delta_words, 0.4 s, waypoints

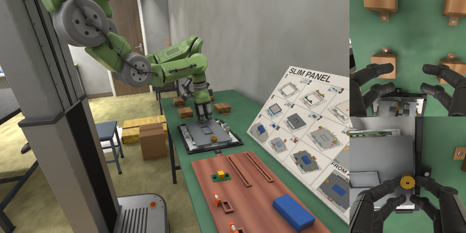R 111 377 765, 11 99 0, -16 1 99, 22, tips 18 -18 147, 18 19 147, -18 11 144, -18 -11 144. L 92 312 942, 0 100 0, 98 0 20, 45, tips 19 30 130, 18 -30 130, -18 -30 130, -18 30 130. Base. Camera 411, -3 42 91, 100 8 0

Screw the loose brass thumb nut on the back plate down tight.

R left 5 near 15 cw 54 close 14t500503499i499498499m500506502r500494502 L right 0 tipright 1 close 1t500500500i500501500m500500500r500500500 B500500500
